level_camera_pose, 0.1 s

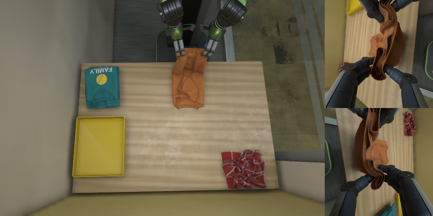R 97 896 470, 24 78 -58, 1 -60 -80, 0, tips 0 -7 142, 12 6 144, -12 6 144. L 212 896 471, -30 76 -57, -1 60 80, 0, tips 0 8 143, 12 -8 144, -12 -9 145. Base. Camera 1093, 1 97 22, 100 -1 0
R524724368524578442501440420000t500500500i500500500m500500500 L553724368470576443499560580000t500500500i500500500m500500500 B500500500

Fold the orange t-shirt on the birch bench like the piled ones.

R524727360524578442501440420000t500514493i500487494m500489495 L553727360470576443499560580000t500483491i500513494m500513494
